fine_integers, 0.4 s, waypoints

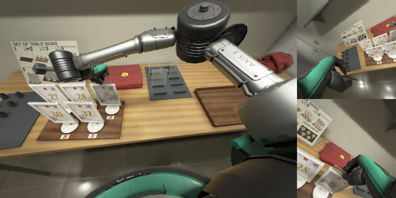R 516 80 235, 20 -7 -98, 93 -29 21, 0, tips 16 44 124, 25 53 125, 6 53 125, -11 43 56, -22 42 51. L 243 472 452, -2 0 -100, -98 -21 2, 22, tips 15 -28 124, 24 -65 125, 6 -65 125, -10 -40 66, -21 -39 60. Base. Head -17 48. Camera 88 -23 560, 62 -19 -76, -29 -96 1
51574,7981,23454,23916,17511,1762,0,1554,4388,12366,2459,5261,12517,647,5265,12484,-1051,4265,5592,-2202,4170,5079,24308,47214,45204,24310,-19723,-218,2182,1470,-2840,12447,2402,-6537,12530,630,-6507,12529,-995,-4012,6595,-2127,-3912,5953,0,0,0,-2923,8381

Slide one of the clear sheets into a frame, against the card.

51547,7895,23630,23912,17513,1762,0,1553,4288,12366,2507,5387,12525,586,5365,12482,-1026,4252,5608,-2160,4168,5074,24302,47210,45205,24312,-19723,-218,2209,1479,-2823,12450,2420,-6555,12554,619,-6507,12524,-1009,-4067,6540,-2113,-3922,5964,-4,-20,0,-2920,8380
